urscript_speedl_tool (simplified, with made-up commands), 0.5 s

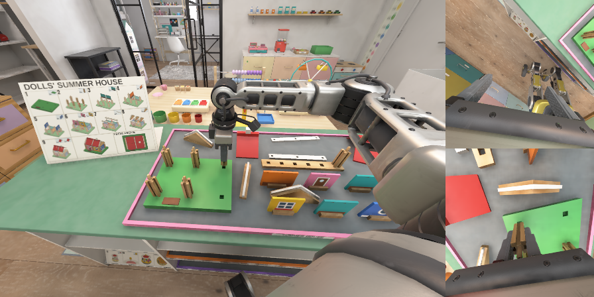R 5 353 362, 0 100 0, -6 0 -100, 21. L -378 126 -37, 0 100 0, 91 0 42, 110. Base. Head -25 42. Camera 444, 0 67 74, 100 0 0

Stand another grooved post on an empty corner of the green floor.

right: speedl(in_tool([0.000, 0.000, 0.032, 0.00, 0.00, 0.00]), a=5)
right: rq_move(254)
left: speedl(in_tool([0.000, 0.000, 0.000, 0.00, 0.00, 0.00]), a=5)
left: rq_move(0)
set_base([0.000, 0.000, 0.000])
set_head([0.00, 0.00])
